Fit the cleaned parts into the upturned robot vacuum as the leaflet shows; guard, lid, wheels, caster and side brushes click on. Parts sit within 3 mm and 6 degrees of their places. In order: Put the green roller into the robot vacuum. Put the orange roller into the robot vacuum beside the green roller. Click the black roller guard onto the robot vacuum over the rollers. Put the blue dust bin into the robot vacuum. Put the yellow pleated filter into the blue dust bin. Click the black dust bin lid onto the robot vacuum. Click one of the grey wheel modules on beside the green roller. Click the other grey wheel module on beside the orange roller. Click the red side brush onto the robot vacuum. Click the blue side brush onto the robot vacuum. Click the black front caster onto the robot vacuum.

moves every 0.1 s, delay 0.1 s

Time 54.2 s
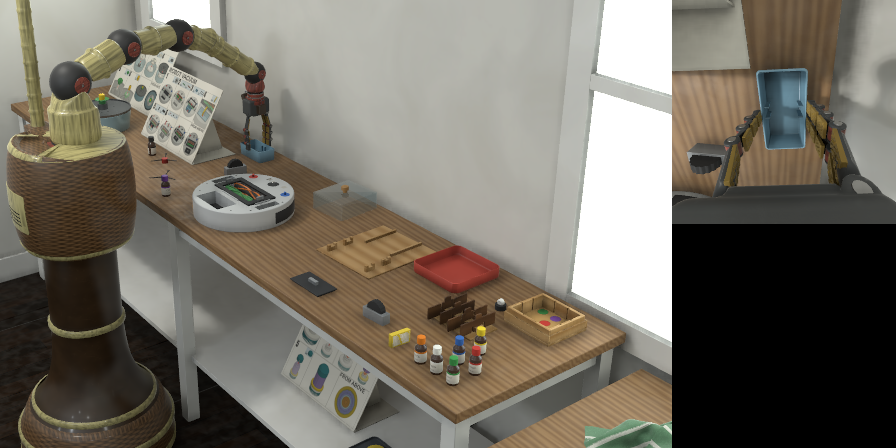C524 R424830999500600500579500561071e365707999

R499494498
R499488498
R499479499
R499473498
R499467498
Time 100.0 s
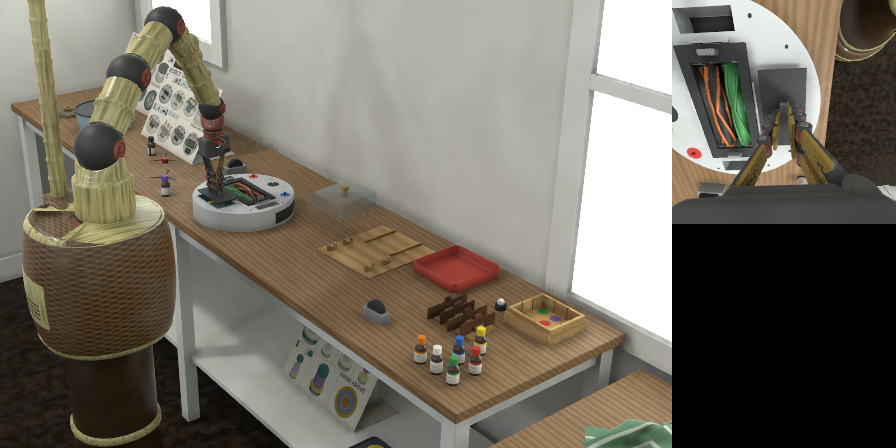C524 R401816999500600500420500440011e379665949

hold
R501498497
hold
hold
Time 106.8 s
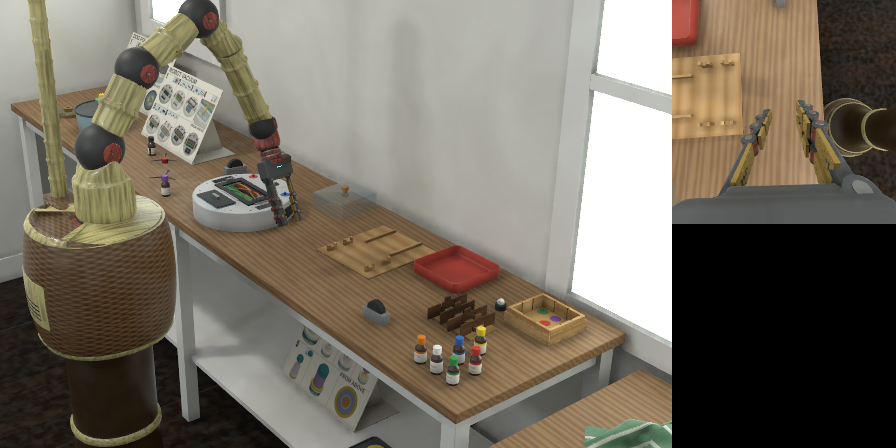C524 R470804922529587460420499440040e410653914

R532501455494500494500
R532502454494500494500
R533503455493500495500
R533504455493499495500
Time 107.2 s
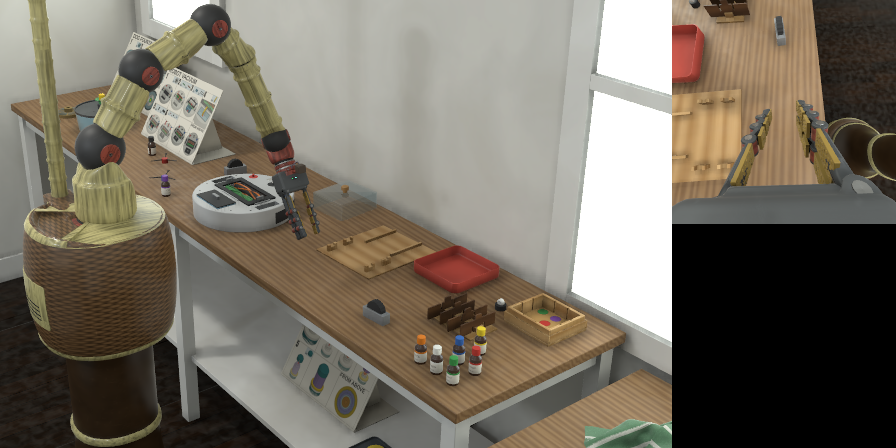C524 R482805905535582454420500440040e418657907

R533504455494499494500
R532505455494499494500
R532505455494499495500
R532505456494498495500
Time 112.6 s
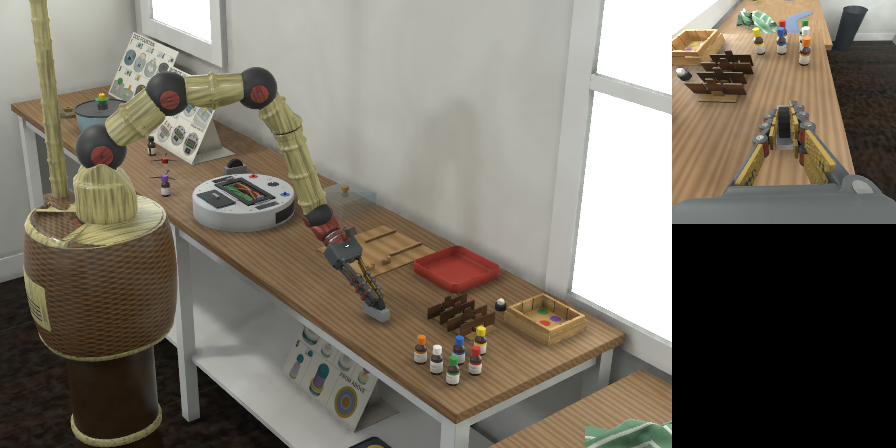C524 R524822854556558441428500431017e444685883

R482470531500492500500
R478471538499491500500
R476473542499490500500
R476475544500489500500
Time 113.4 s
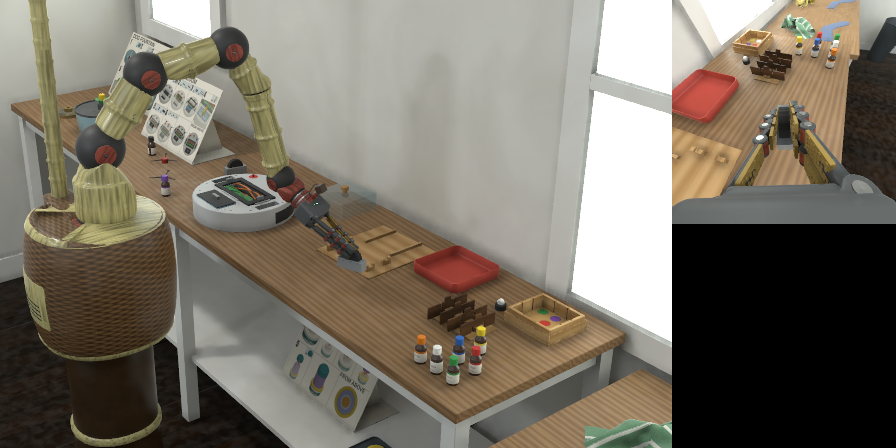C524 R505804886571557460451500413017e424664899

R472498549500486500500
R473499549500486500500
R473499549500485500500
R472499549501485500500
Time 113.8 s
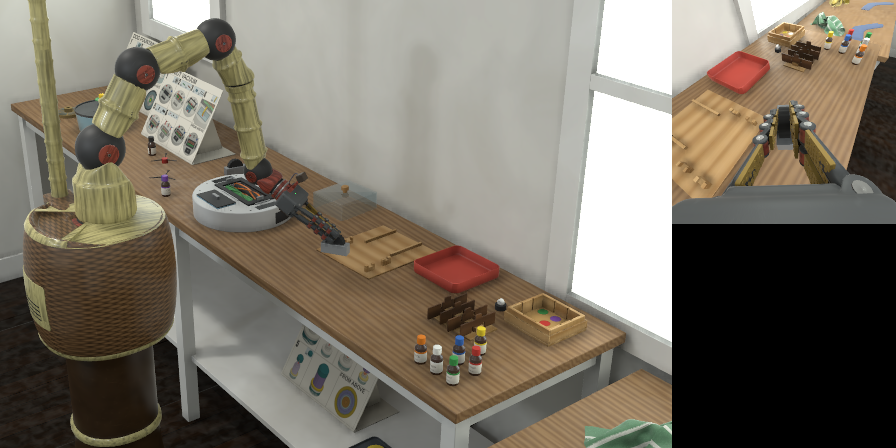C524 R494803907578557475470499405017e415663908

R472499548501485501500
R473498548500485501500
R473498549500485500500
R473497549501484500500
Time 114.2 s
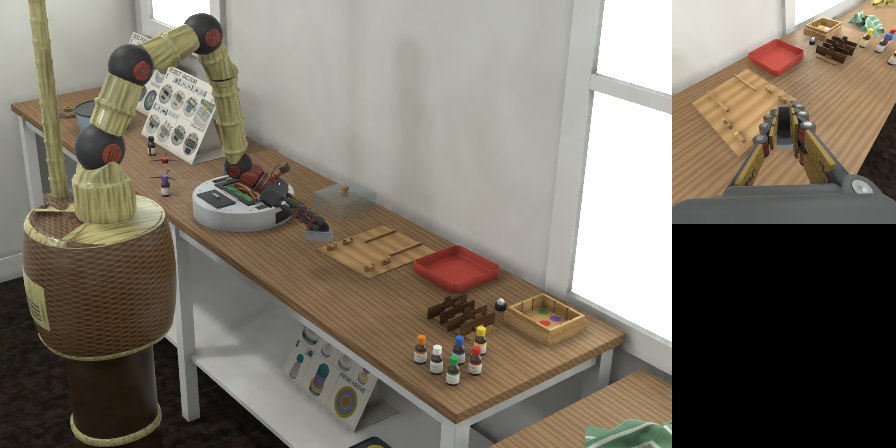C524 R482803928581558492491499400017e406661916

R472497549501484500500
R472497548500485500500
R472497548500485500500
R473498549501484501500
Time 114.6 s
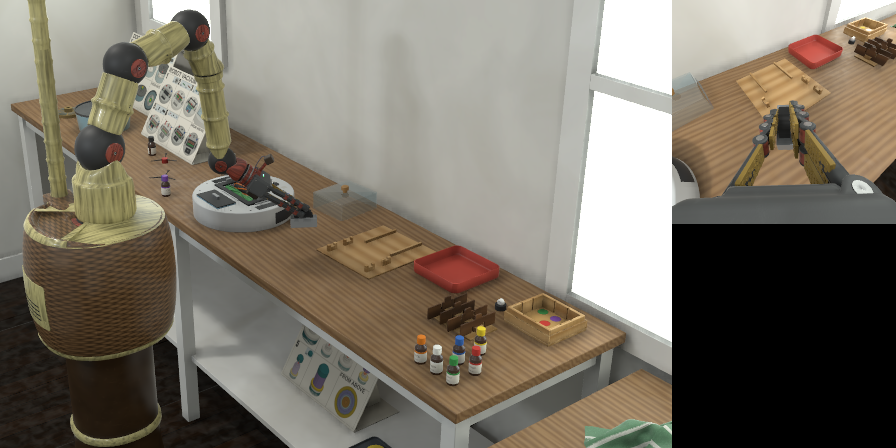C524 R469802950581557510513499401017e397661923

R473499549501484501500
R472500548500485500500
R472500548500485500500
R472500549501485500500
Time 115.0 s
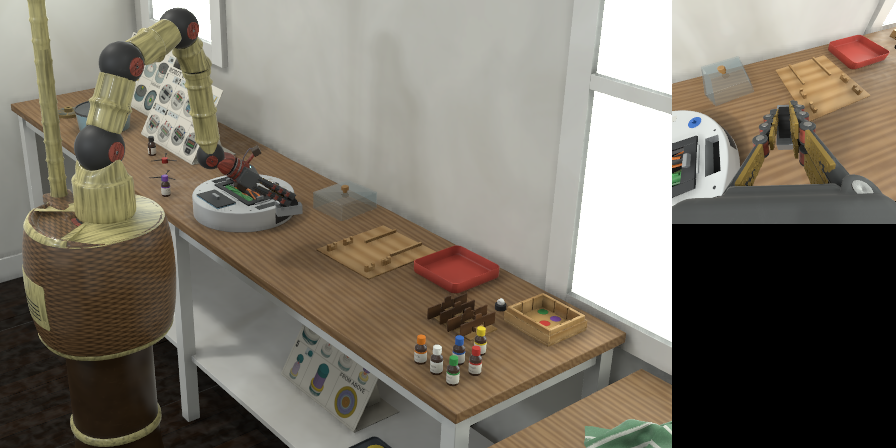C524 R456803973576558530537499407017e389662929

R472501548501485500500
R473503546500486500500
R476504542500488501500
R481506533501490501500
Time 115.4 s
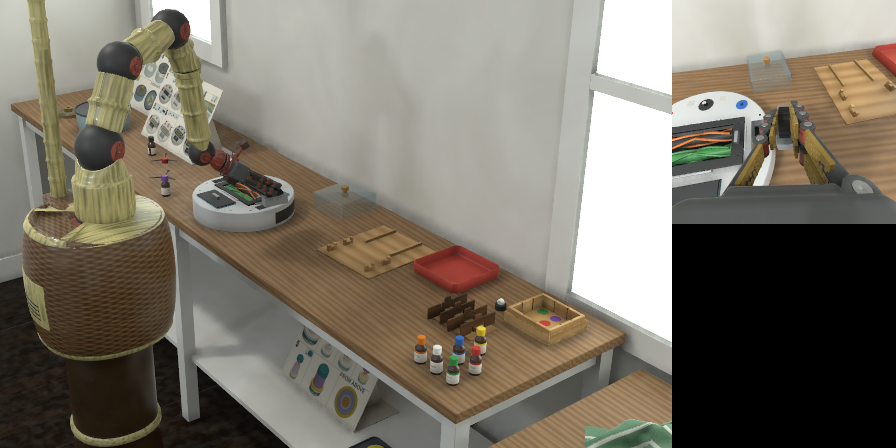C524 R445804993569558544554499416017e383664934

R486508522500492500500
R493508511
R498505503
R499502499
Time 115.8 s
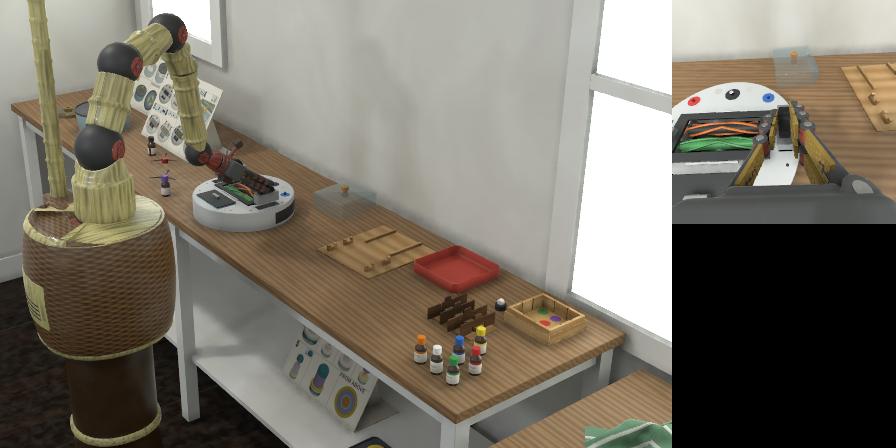C524 R441808999566558548560499420017e383668937

Re508500513
Re508499513
Re507499511
hold
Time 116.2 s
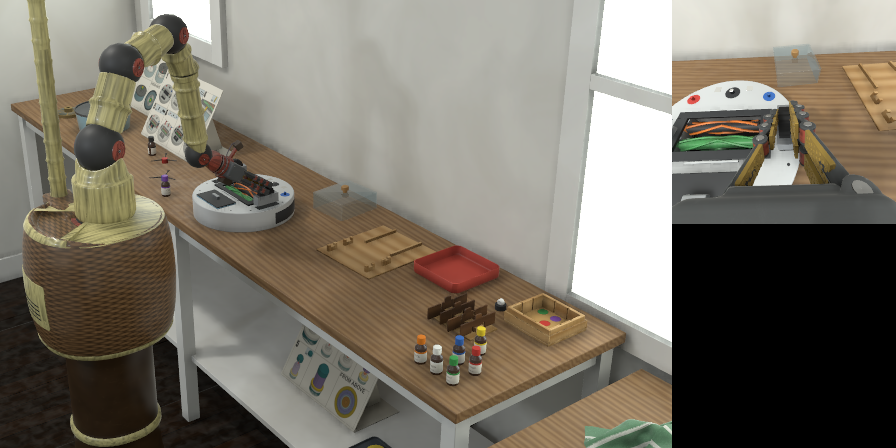C524 R441808999566558548560499420017e383668938

hold
R501500497501499500500
R502502496
R501503497500499500500
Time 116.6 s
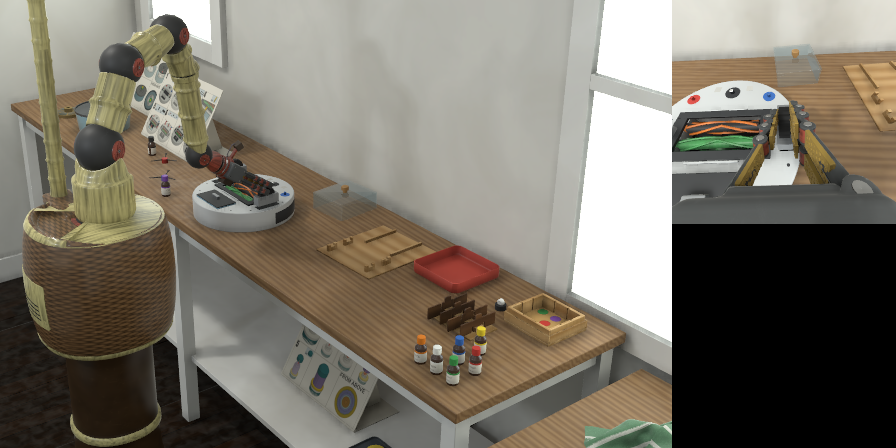C524 R441809999565557549560500420017e384669938

R500502498
R500502499
R501502499
R501501499
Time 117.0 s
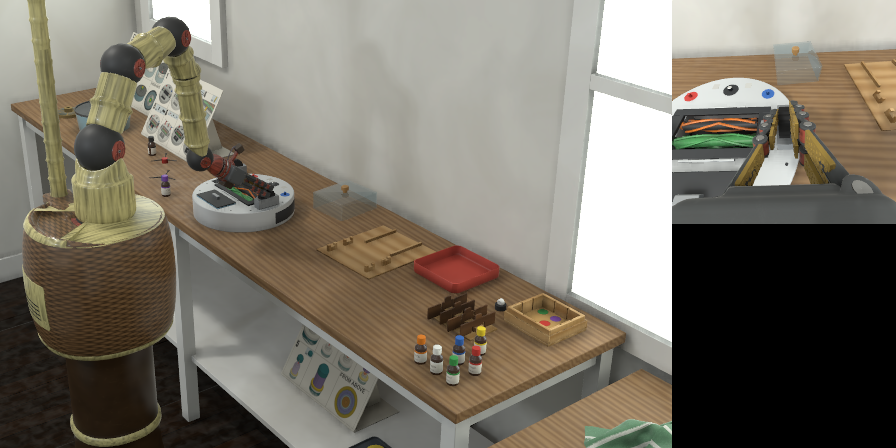C524 R441811999565558549561499421017e384670939

R500501499
R499500498
hold
hold
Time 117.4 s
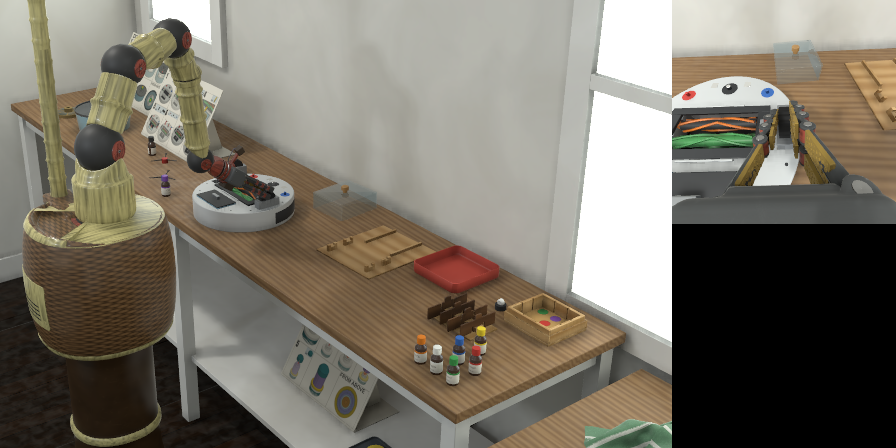C524 R442812999565558549561499421017e385671939

hold
hold
hold
R500497497
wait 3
R500502498
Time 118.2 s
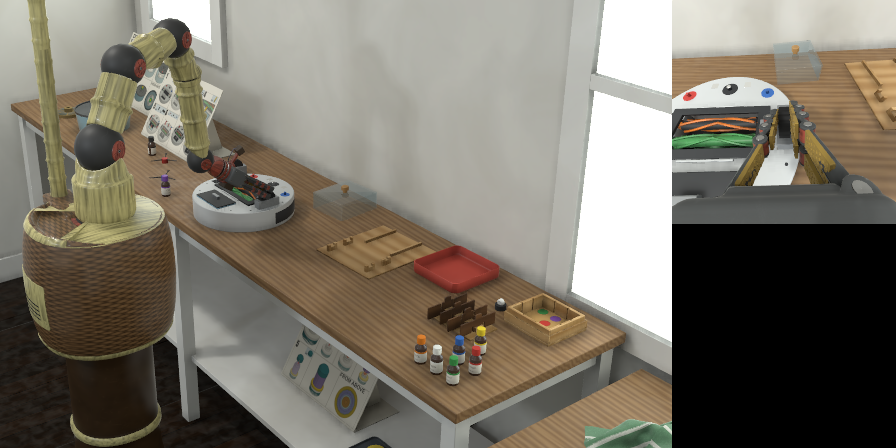C524 R442812999565557550561500420017e385671939

R500505498
R500507498
R500507498
R500509497
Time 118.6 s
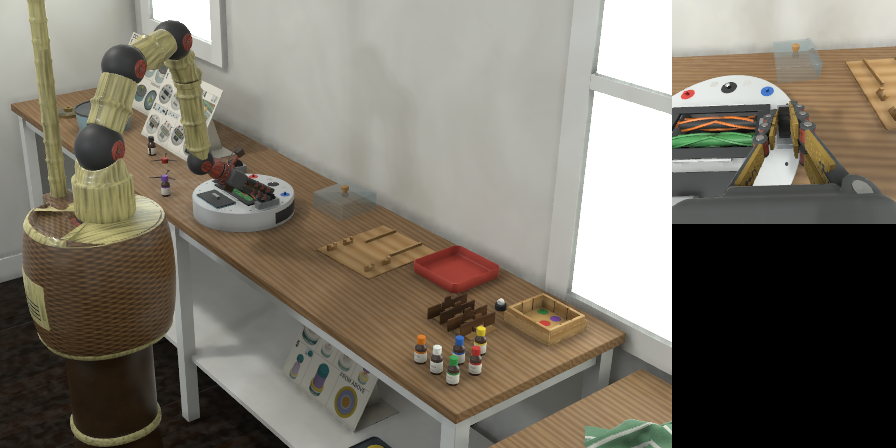C524 R442815999565557550561500421017e385674940

R500510497
R500509497
R501512498
R501515498
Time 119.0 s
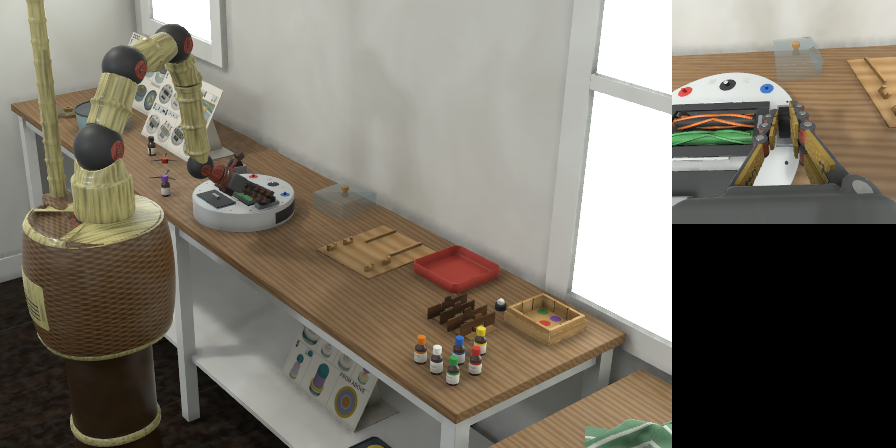C524 R441817999565557550561500421017e386677941

R502514498
hold
hold
hold
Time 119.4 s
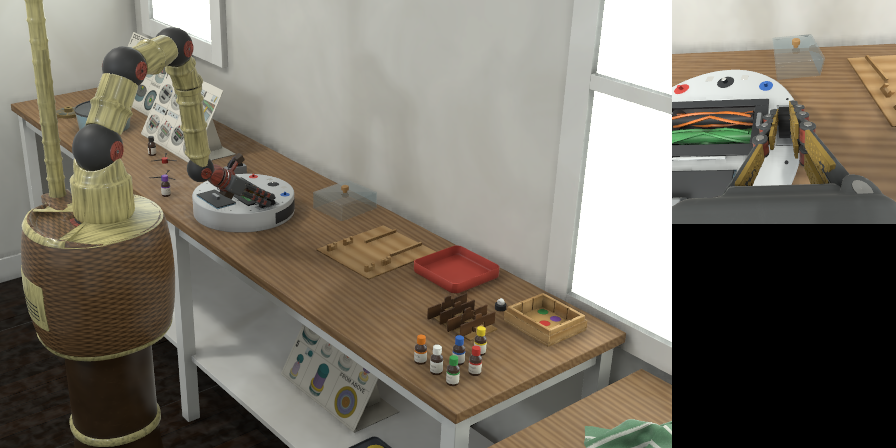C524 R442819999566556550561500421017e386678942

R501503497
R500497497
R500496497
hold
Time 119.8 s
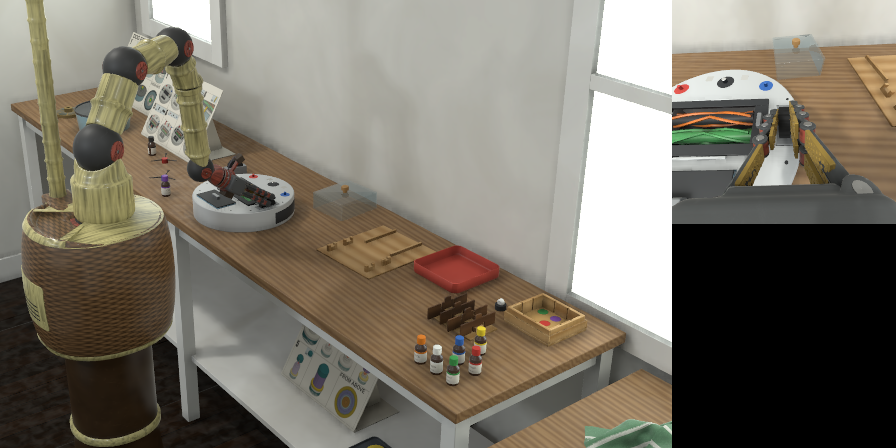C524 R442819999565557550561500421017e386677941

hold
R500497497500500501511
hold
R500497497499500500500
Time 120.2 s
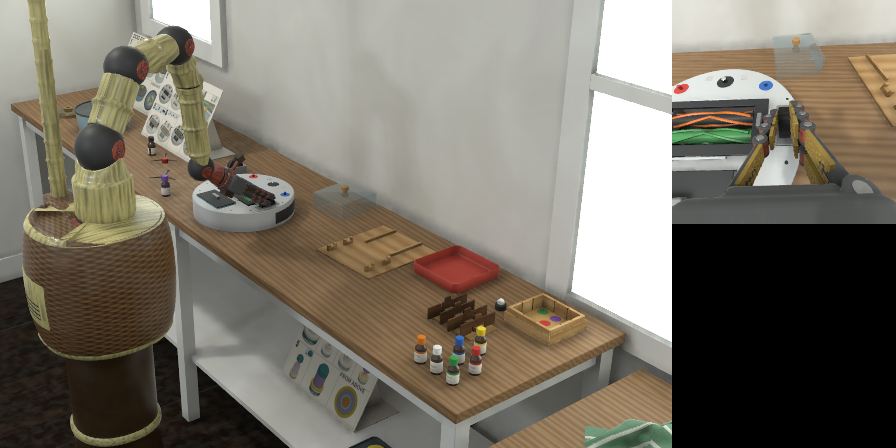C524 R442819999565558550561500421017e386677941

hold
hold
hold
hold
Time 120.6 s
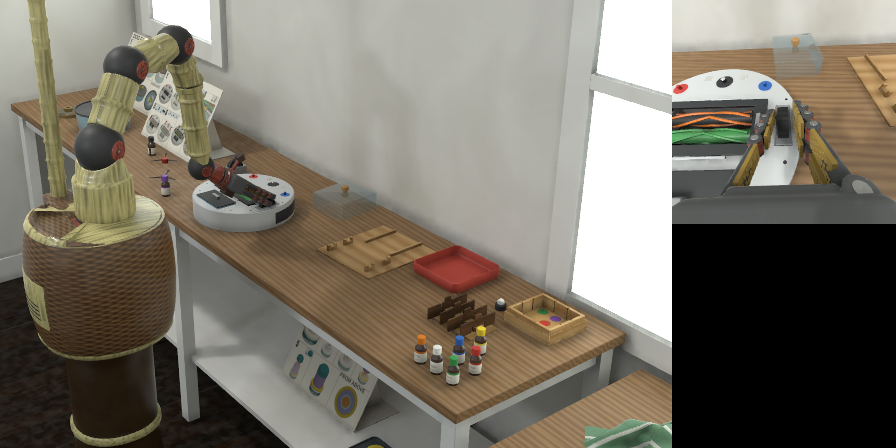C524 R442818999565558549561499421028e386676941

hold
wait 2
R500495498
R500492498
R500486498
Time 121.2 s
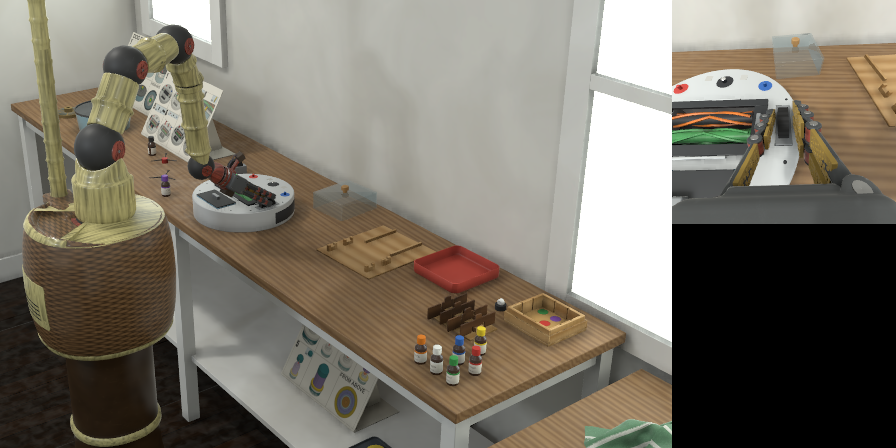C524 R442817999565558549561499421028e386675940

R499482498
R500477499
R500476499
R500479500
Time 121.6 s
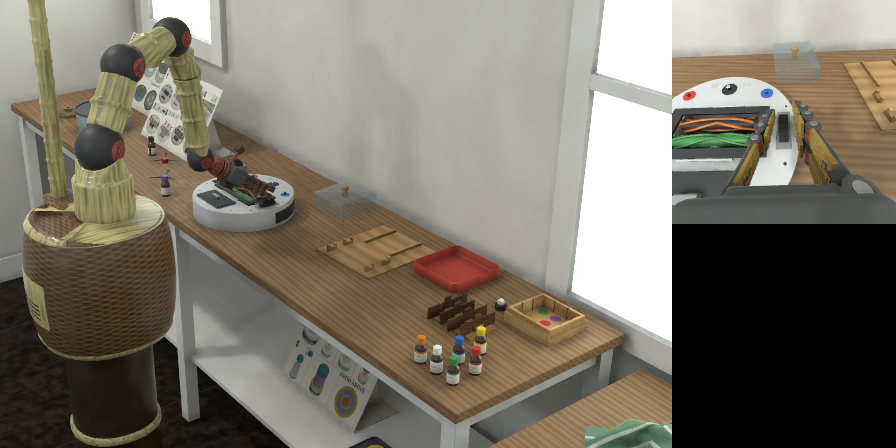C524 R442808999565558549561499421028e384668937

R500486499
R500492499
hold
hold
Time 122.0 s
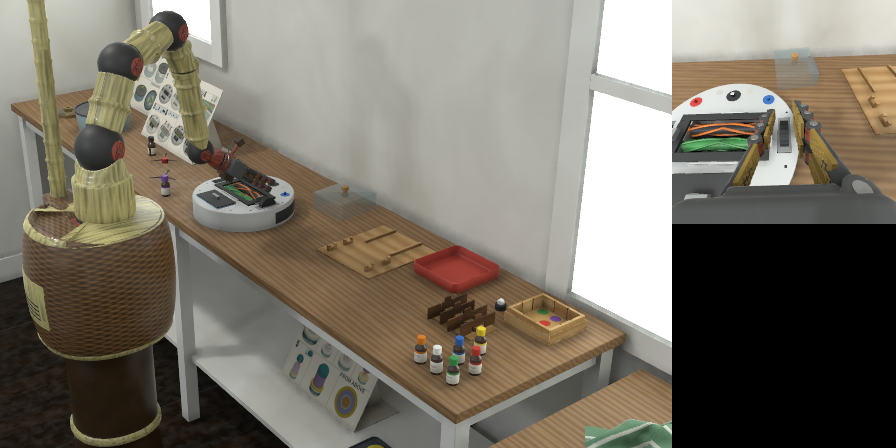C524 R442805999565558549561499421028e383665935

hold
B501502500
B502510500
B505521500
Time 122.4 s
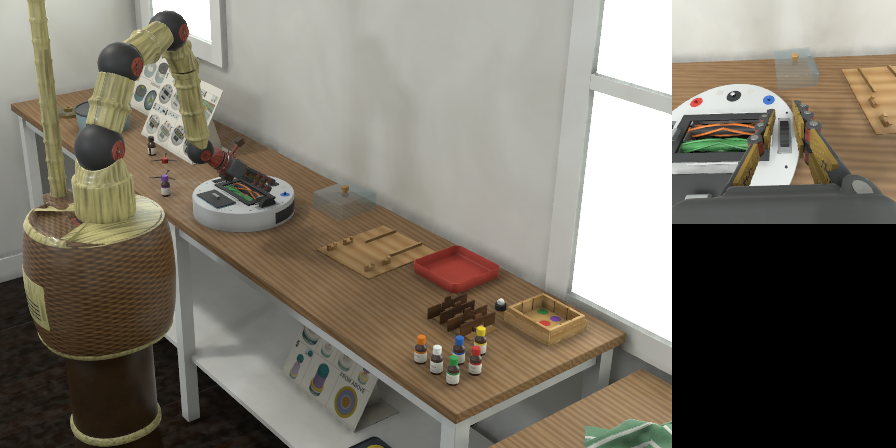C524 R441805999565558549561500421028e383665937

B508532500
B511542500
B513551500
B514557500
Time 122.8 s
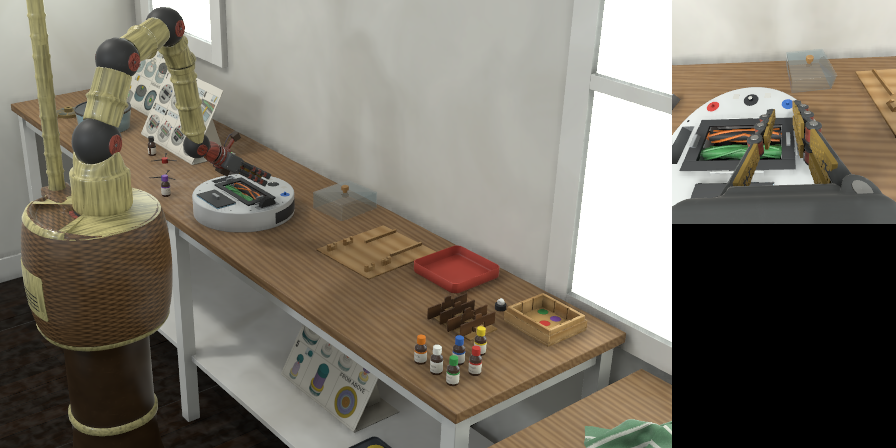C524 R434805999565558549561499421028e377665954

R499498498 B515561500
B516563501
Re504501508 B516564501
B516562500
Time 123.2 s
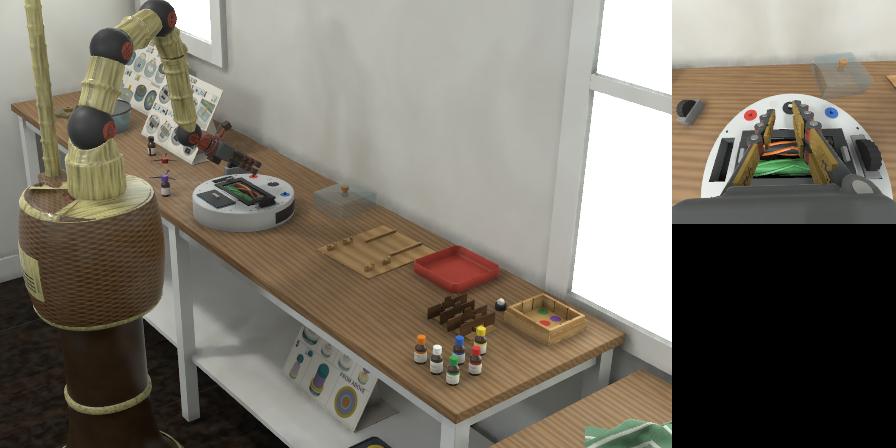C524 R425805999565558549561499421028e368665981

B515558500
B513552500
B511544500
B508534500
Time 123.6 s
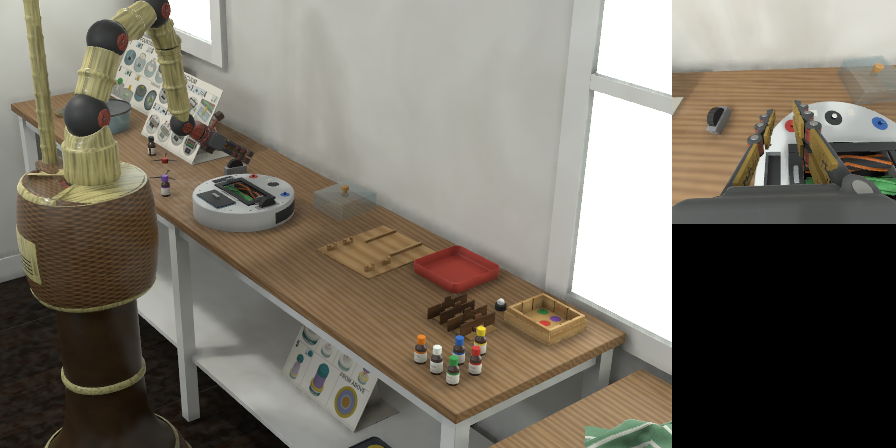C524 R418805999565558549561499421028e360665999

B506523500
B503512500
hold
hold
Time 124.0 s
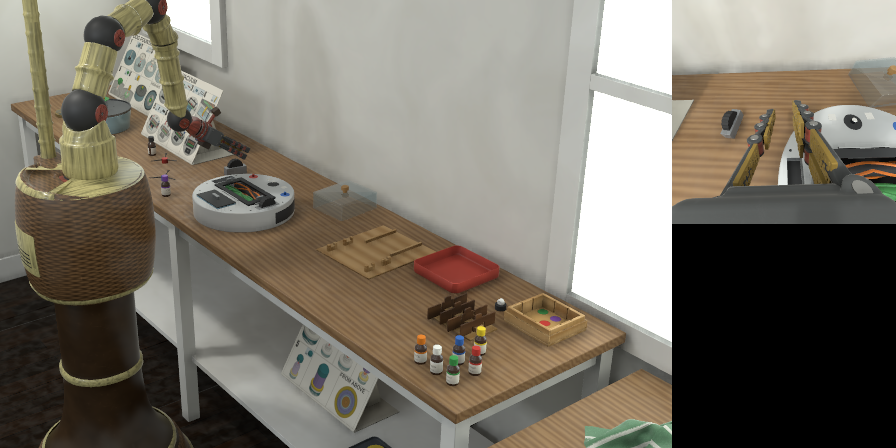C524 R416805999565558549561499420028e358664999

hold
hold
hold
R498498505500501500500
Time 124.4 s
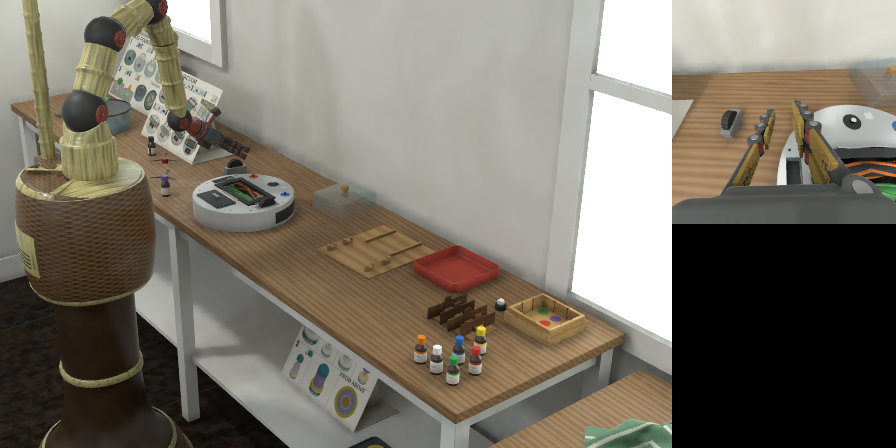C524 R416805999565558549561499421028e358665999

R496498510500501500512
R493498520500502500500
R490499529500504500500
R488501539501505500500
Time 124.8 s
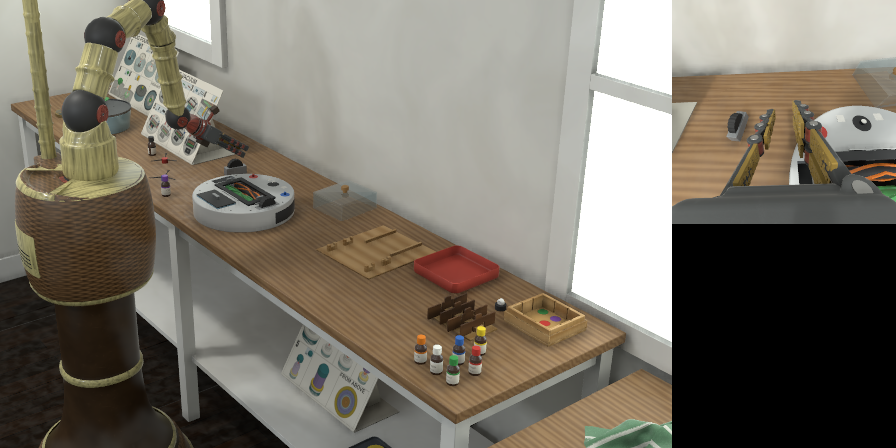C524 R414805999567558547558499418029e354667999

R486505544501505500500
R485508545500505500500
R485510543500505500500
R487511537501504500500
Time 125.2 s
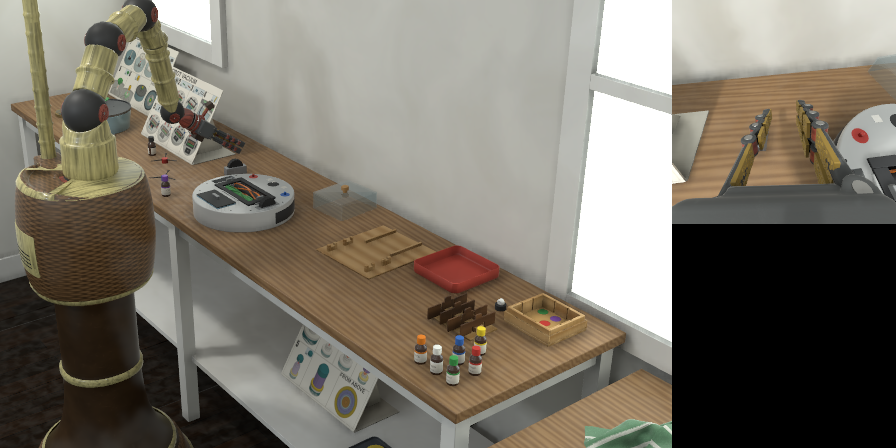C524 R407810999570558541551499414040e346676999

R490511530501504500500
R493507521
R495504513501501501500
R498501504
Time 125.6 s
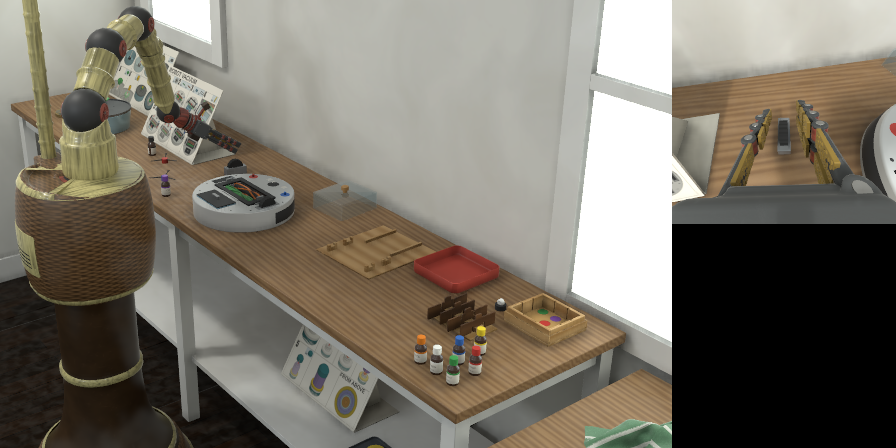C524 R404815999572558538547500412040e343684999

R499499500
hold
hold
hold
hold
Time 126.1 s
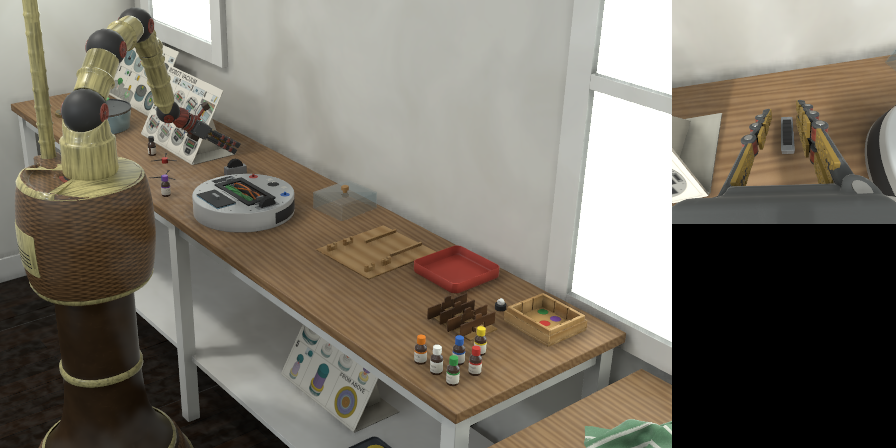C524 R404815999572558538547500412040e343684999

R500497499
hold
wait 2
R501503498
R502509498
